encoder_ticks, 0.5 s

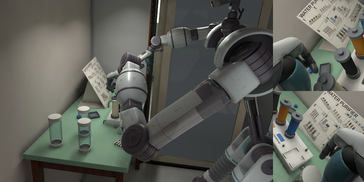R joints 70 98 -65 98 118 -44 -42, 549 -642 198, 0 0 -100, 87 50 0, 52, tips 21 8 153, 21 107 154, 8 54 93. L joints 66 13 -55 114 25 -91 36, 628 -157 188, 6 -3 -100, -86 51 -6, 14, tips 24 -32 133, 26 -79 134, 9 -55 81. Torso joints 497. Base. Camera 315 1028 663, 15 -93 -34, -98 -18 6
2847,3165,1305,3167,3395,1552,1565,52,21,8,153,21,107,154,8,54,93,2796,2198,1426,3344,2332,1013,2463,14,24,-32,133,26,-79,134,9,-55,81,497,0,0,2048

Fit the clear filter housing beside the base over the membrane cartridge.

2840,3160,1295,3160,3397,1566,1554,51,21,9,153,21,106,154,8,54,92,2785,2316,1518,3412,2438,1004,2399,18,24,-31,133,25,-85,135,9,-54,93,497,0,0,2048
